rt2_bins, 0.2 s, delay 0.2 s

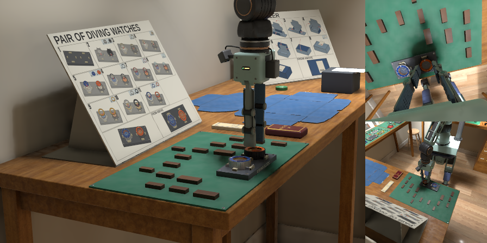R 457 -16 65, 0 0 -100, -9 -100 0, 39. Base. Camera 89 1231 399, 39 -89 -23, -92 -39 -2

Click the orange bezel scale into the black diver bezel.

0 121 129 163 128 127 128 77 128 128 128
